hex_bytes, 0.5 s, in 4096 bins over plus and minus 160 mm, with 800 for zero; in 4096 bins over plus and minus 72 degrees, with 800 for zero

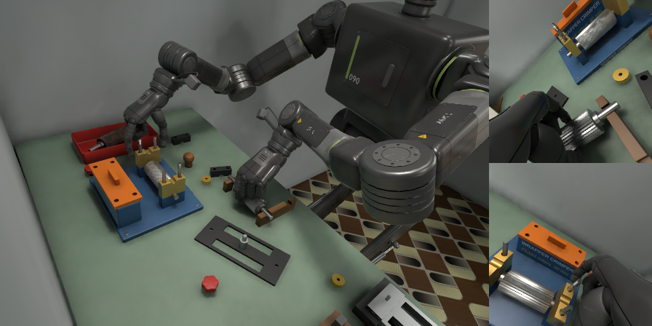R -176 449 619, 9 99 -13, -79 0 -61, 45, tips 15 6 124, 15 87 125, 7 44 64, -10 41 58, -22 41 52. L 86 515 553, 3 100 -4, 79 0 61, 20, tips 15 -22 124, 15 -70 125, 6 -44 72, -10 -40 64, -22 -39 57. Base. Camera 544, 9 60 80, 99 -14 0

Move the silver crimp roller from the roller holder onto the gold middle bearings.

7055CE4228067DB8038108008008008008008007F380584C8017FA84580B7E78297FF7D157C800800800F477FF7BA7E580C8457EE8017FE7BA8028017C78017F97DD800800800
